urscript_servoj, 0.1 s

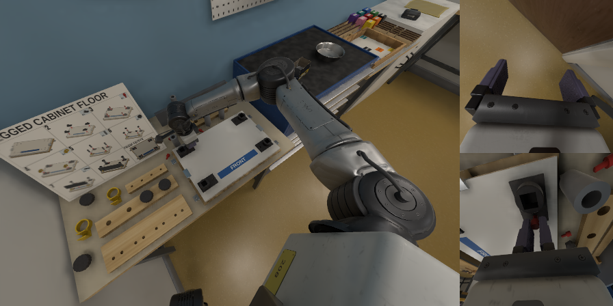R joints 85 40 -103 93 -95 74 -20, 556 -217 903, 0 -1 -100, 96 -27 0, 14. L joints 24 -10 138 46 6 10 139, 79 362 393, -31 44 -84, 93 31 -18, 94. Torso joints 341. Base. Head -51 62. Camera 201 -50 1471, 30 -37 -88, -78 -63 0
servoj([1.4908, 0.6927, -1.8016, 1.6167, -1.6524, 1.2990, -0.3572]) # right
rq_move(218) # right
servoj([0.4153, -0.1768, 2.4081, 0.8081, 0.1023, 0.1693, 2.4302]) # left
rq_move(0) # left
set_torso([0.341])
set_base([0.000, 0.000, 0.0000])
set_head([-0.8932, 1.0808])

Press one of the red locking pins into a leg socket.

servoj([1.4865, 0.6896, -1.8066, 1.6200, -1.6582, 1.3000, -0.3485]) # right
rq_move(235) # right
servoj([0.4149, -0.1771, 2.4082, 0.8115, 0.1023, 0.1665, 2.4303]) # left
set_base([0.000, 0.000, 0.0001])
set_head([-0.8915, 1.0808])
